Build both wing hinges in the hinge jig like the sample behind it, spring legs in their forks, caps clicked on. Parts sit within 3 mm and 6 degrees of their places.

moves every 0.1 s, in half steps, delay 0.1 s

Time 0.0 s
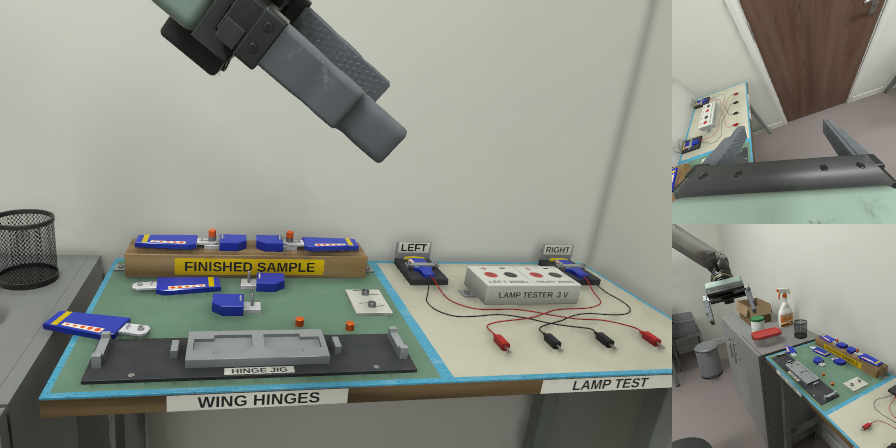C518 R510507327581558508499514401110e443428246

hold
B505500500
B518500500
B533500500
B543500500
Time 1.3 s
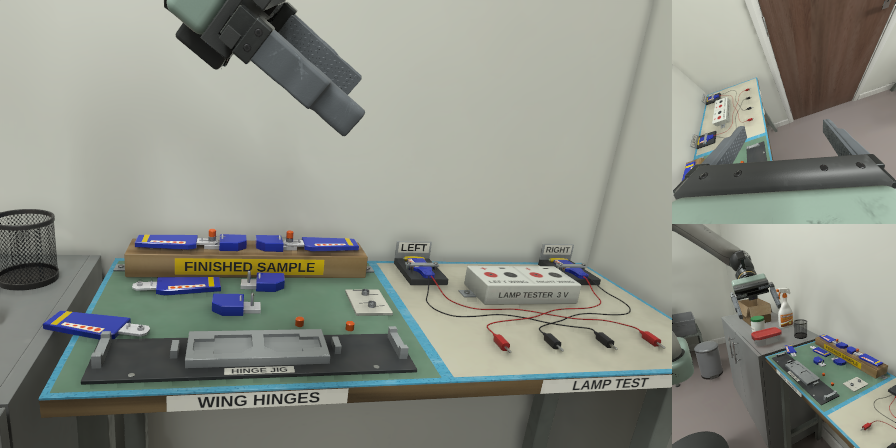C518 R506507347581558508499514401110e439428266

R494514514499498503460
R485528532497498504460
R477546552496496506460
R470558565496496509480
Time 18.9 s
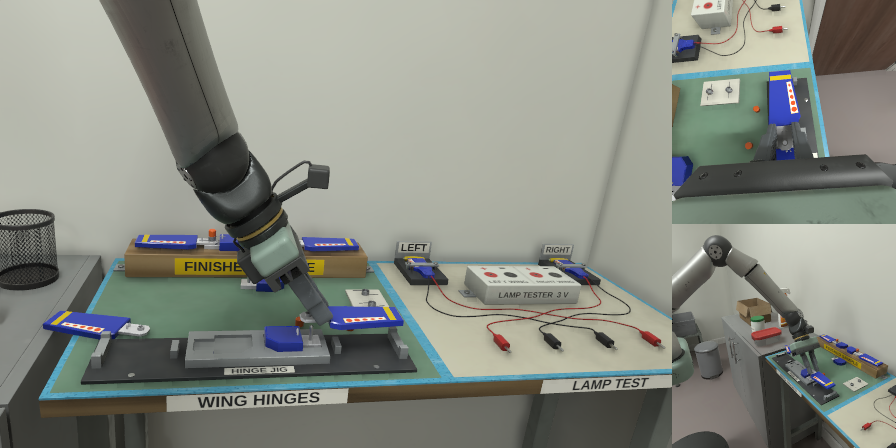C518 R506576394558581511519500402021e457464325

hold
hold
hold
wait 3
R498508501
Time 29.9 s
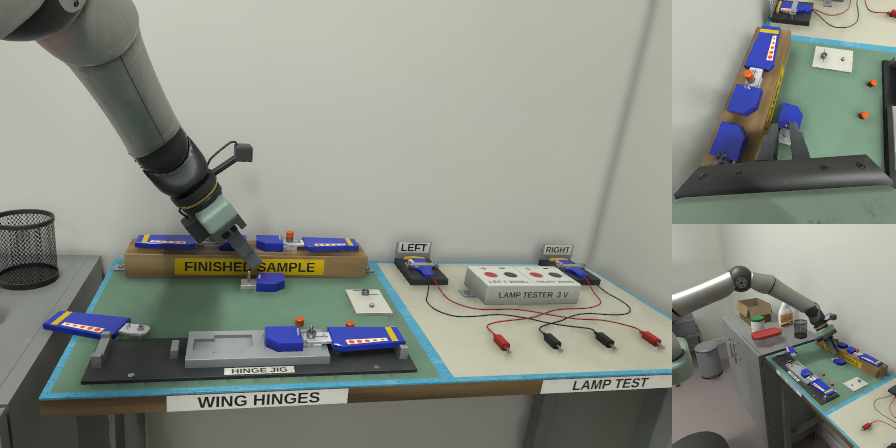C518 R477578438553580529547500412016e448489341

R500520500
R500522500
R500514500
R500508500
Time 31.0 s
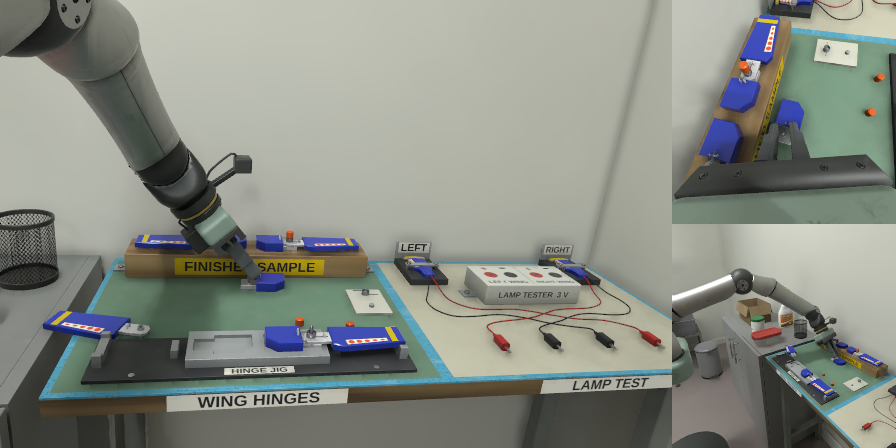C518 R477583438553580529547500412016e447492342

hold
hold
hold
R501482497
R500466491
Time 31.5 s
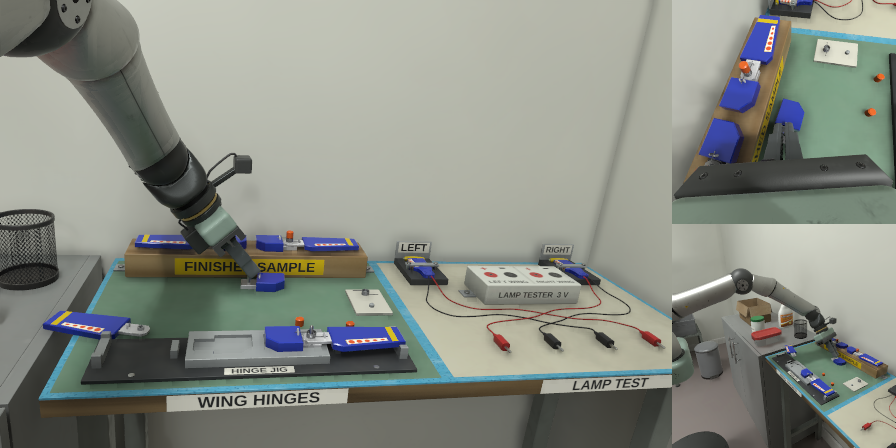C518 R477582438553579529547500412004e447491342

R496466462
R493476432500498500500
R492486412500496500500
R492498405e494426458
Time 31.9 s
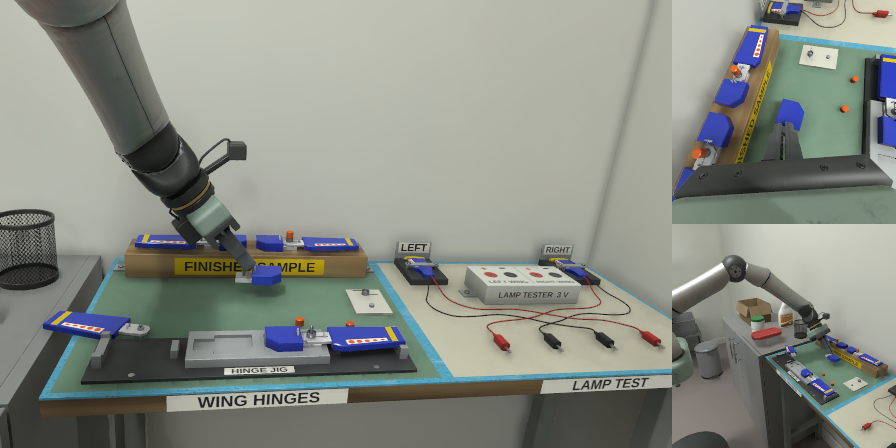C518 R475576428553579530549501413004e447480337

R492504403498498501500
R490504404498496501500
R490502404500496500500
R492502408500498500500
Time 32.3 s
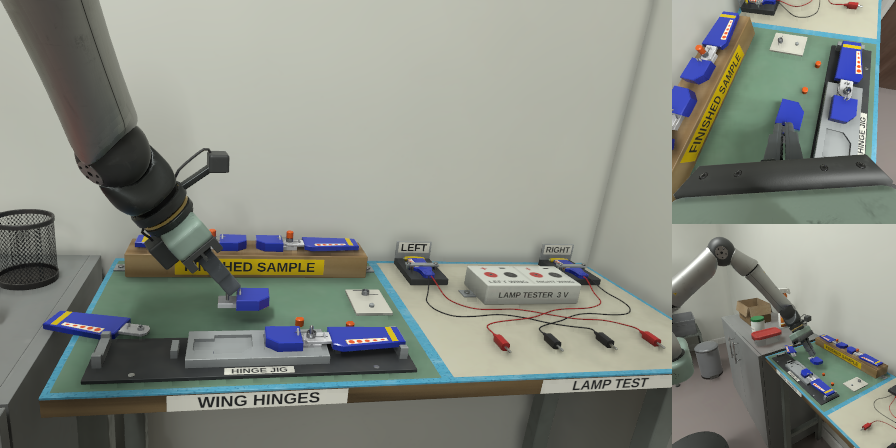C518 R473576404552579532551501414004e442461326

R492502419500498500500
R494504431
R495502451497498499500
R497502472
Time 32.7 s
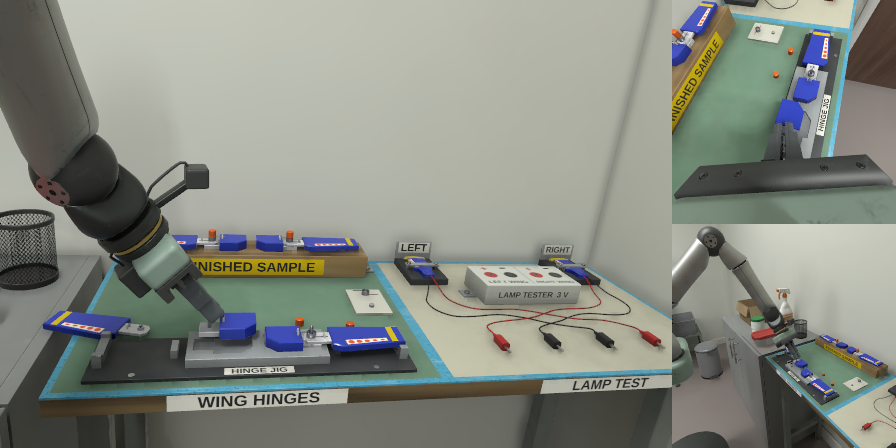C518 R472577389552579533552501415004e438456321

R498502487
hold
hold
hold
hold
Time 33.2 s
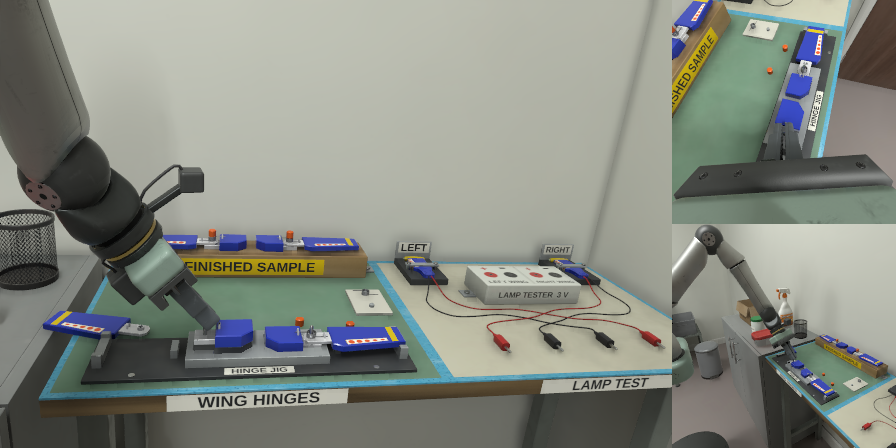C518 R472577387552579532553500415004e438454319

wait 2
R500506500
R500512500
R498514501
R500510500
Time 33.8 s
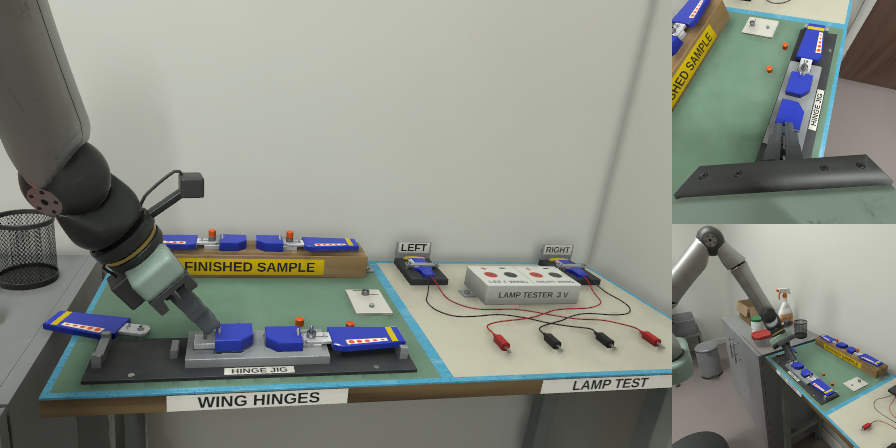C518 R472579387552579532553500415004e438455320

R500506500
hold
hold
R500502500501500502512
hold
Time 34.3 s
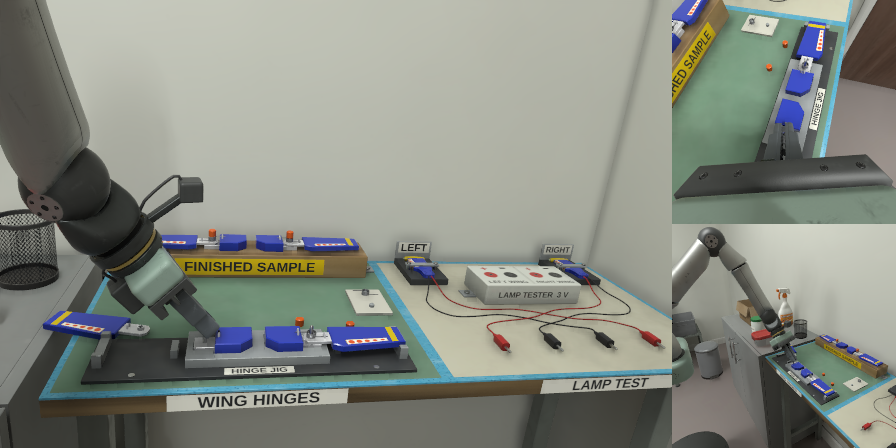C518 R472580387552579532553500415004e437456321

R500500500500500500500
hold
R500500500
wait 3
R499482503500496500500
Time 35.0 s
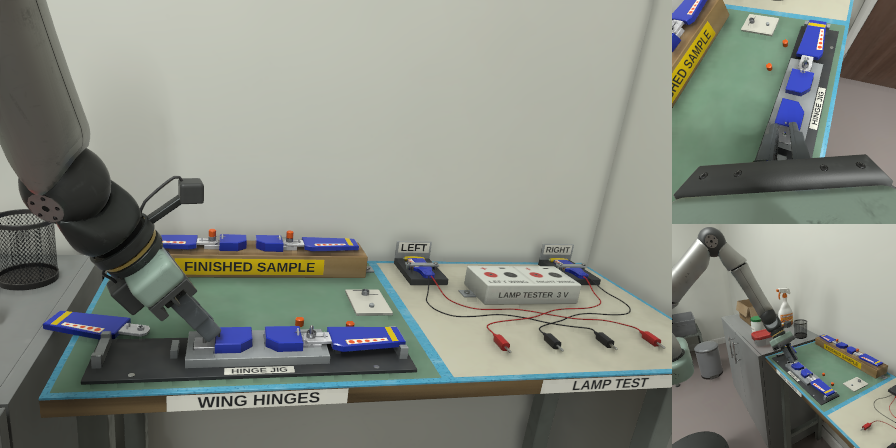C518 R471580387551580532553501415016e437456321

R497468504500488500500
R488474508500470500500
R480490514498450501503e516482478
R475496517498440501500e533486481
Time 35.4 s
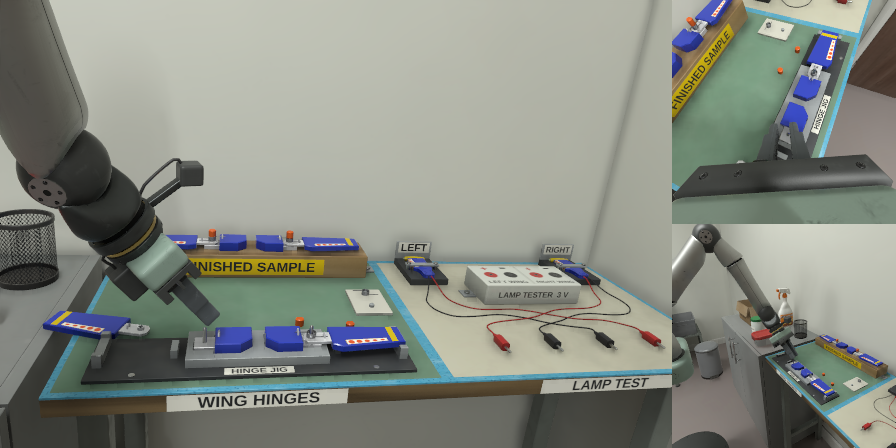C518 R469575389543580543571500429017e439452316

R473500514499438503500
R471500513499436503500
R473500514498436501500
R472502512496438502500e604510479
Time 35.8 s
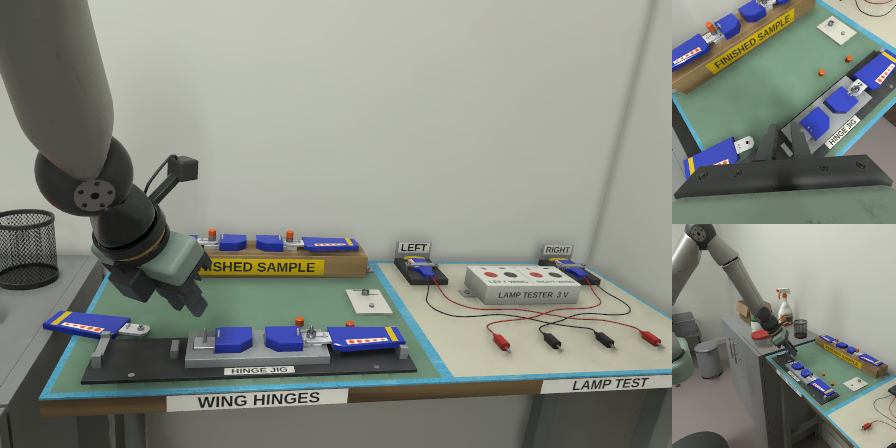C518 R463575392518581556595500469019e453450313

R472502512496438502500e615520475
R475498513499436503500e611526475
R472496512501436502500e595530479
R471498510498436501500
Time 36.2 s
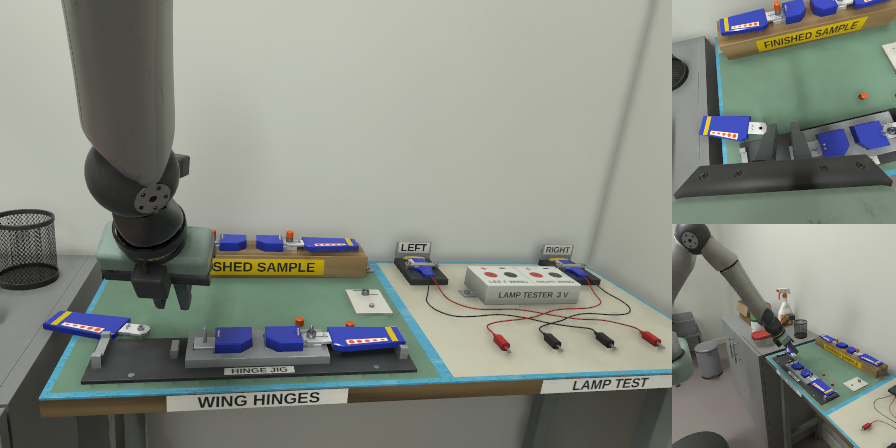C518 R457575394491582556599500517019e474455308

R473500509498436501500e549528495
R474500506498438501500e530524505
R474498506498438501500e506518517
R473500505500438500500e487514527
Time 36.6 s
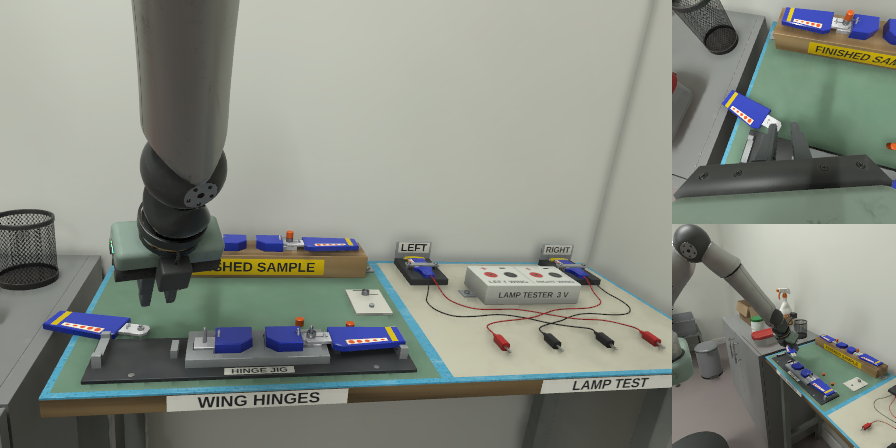C518 R451575395466583544580500560019e480459309

R475502504500438500500e475516535
R479506504497444499500e471518539
R483510502497454499500e472520537
R489516501500470500500e479518529
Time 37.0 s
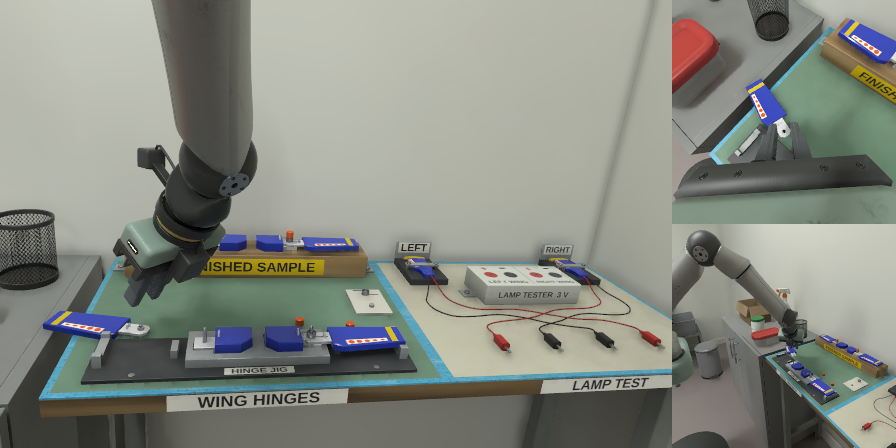C518 R447576396452584526548501588019e474463317

R496518500500484500500e489516519
R498512501e496510511
hold
hold
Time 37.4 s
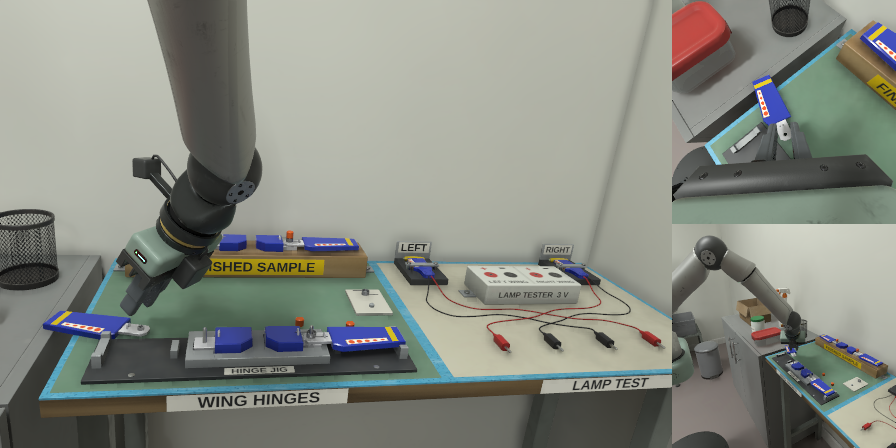C518 R446579396450584522542501591019e473465320

R500500500500500500500
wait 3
R500516500502500499500e495506507
R500530500e490512516
R498530501e492514515
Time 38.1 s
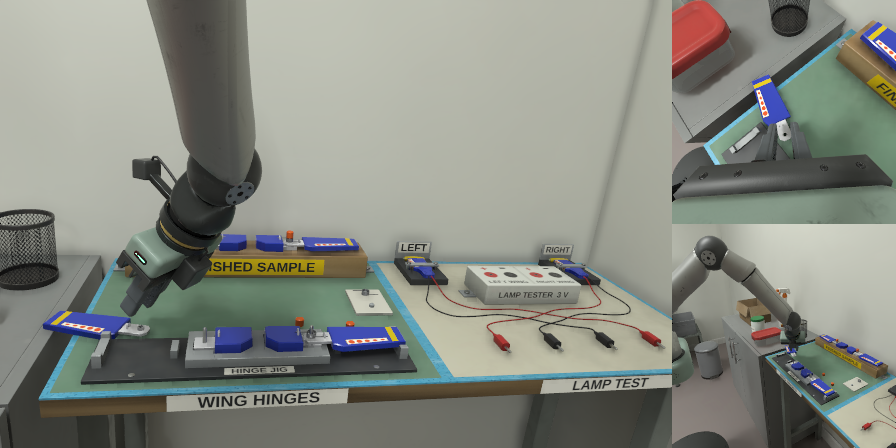C518 R446580396450584523542500591019e472466320

R501522502e495512512
R500514500e496508506
Re499502503
hold
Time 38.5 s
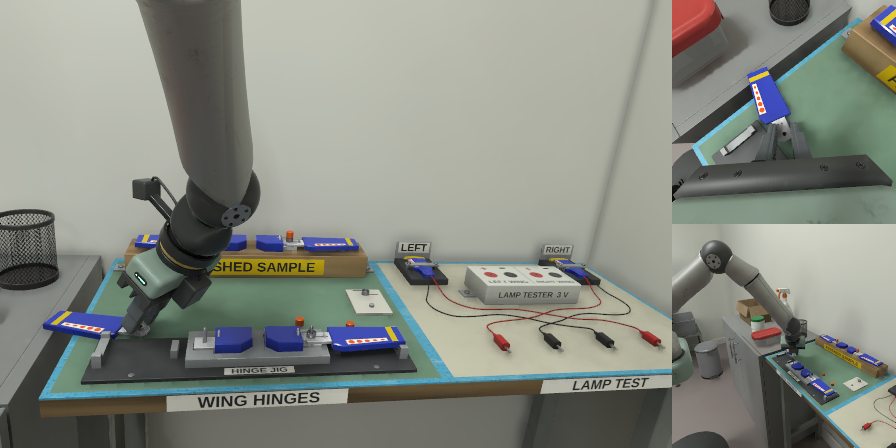C518 R446585396450584523542500591019e471469323

R500500500500500500482
R500500500
hold
hold
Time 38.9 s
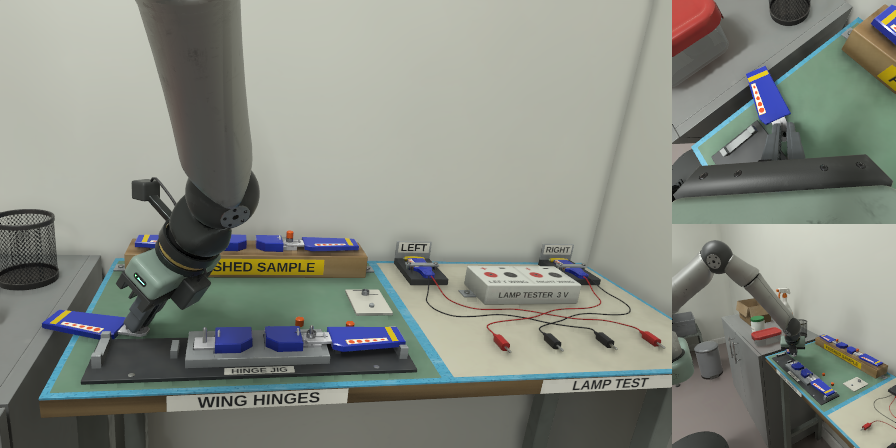C518 R446585396450584523542500591008e471468323

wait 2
R500484500
R504466498
R521452492500494500500
R538448483500486500500
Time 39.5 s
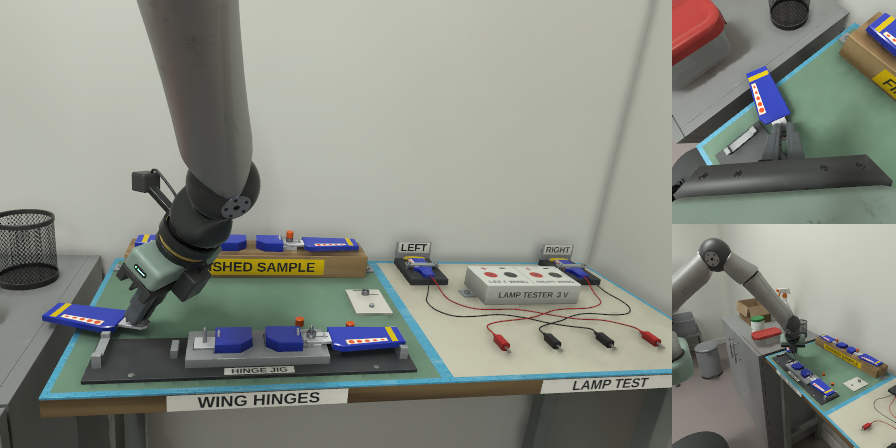C518 R446580396450584523541500591007e470464320

R561464474500478500500e504486487
R573488467500474500500e512504496
R570502469498476501500e513514504
R561504474500480500500e510514506
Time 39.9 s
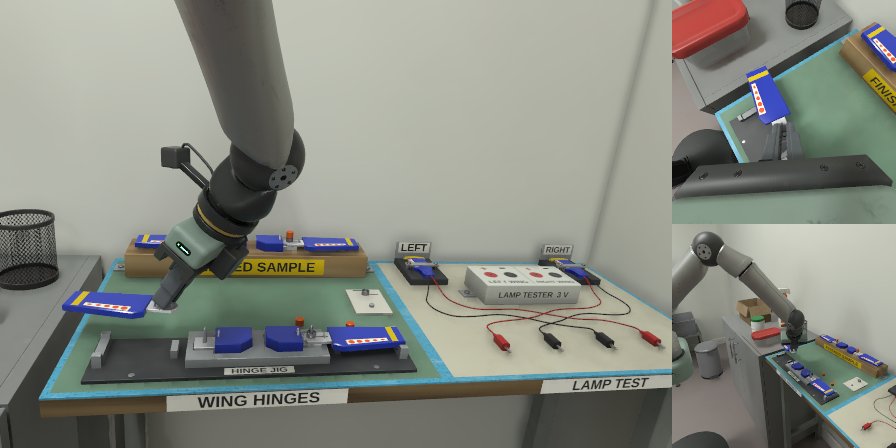C518 R460574390447584514526500597007e472464318

R538502483500484500500e509510504
R524502490500492500500
R512502496500496500500
hold
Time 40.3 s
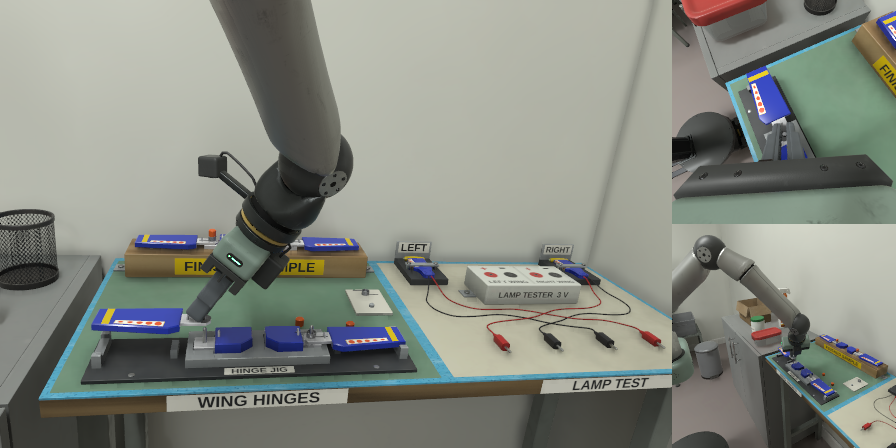C518 R468575387446584510517499599007e474465319

R500500500
hold
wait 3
R499506498
R499514498
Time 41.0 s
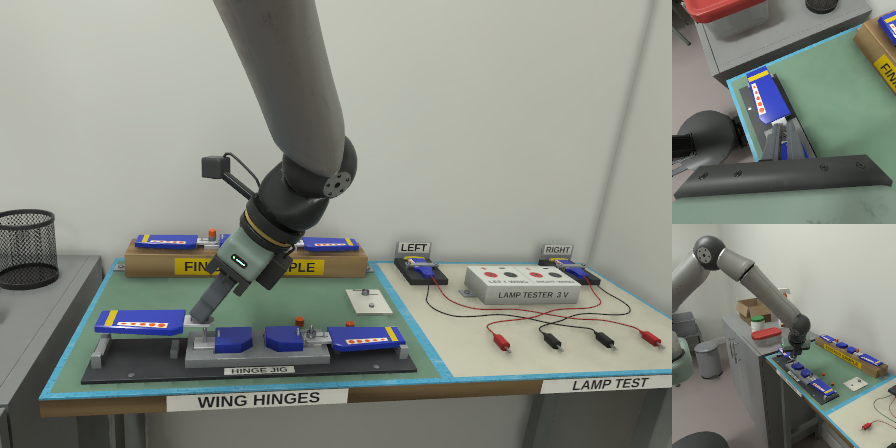C518 R468575386446584509516500599007e474466319

R500518500
R500516500
R500516500
R500516500
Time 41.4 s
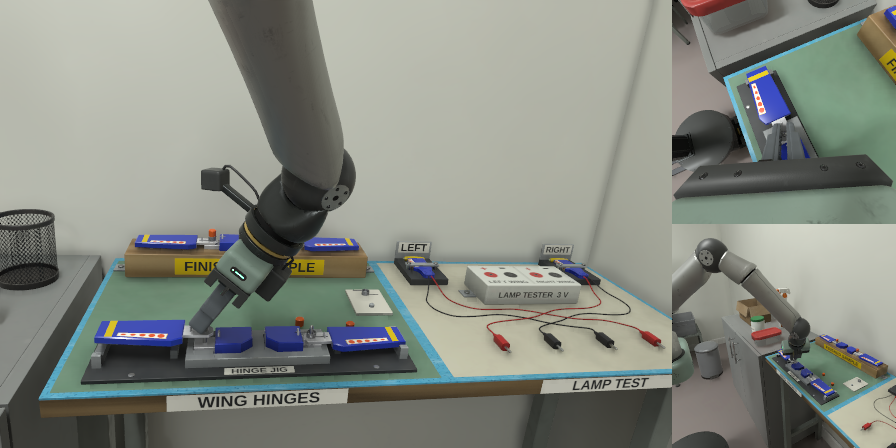C518 R468579386446584509516500599007e475468320

R500516500
R500514500
hold
R500504500
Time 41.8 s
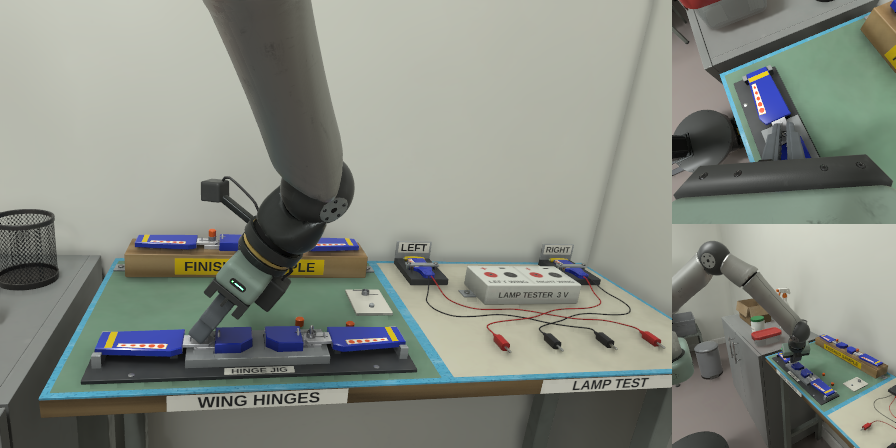C518 R468581386446583509516500599007e476469321

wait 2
R500504500499500498510
R500504500499500498508
R500504500500500500500
hold
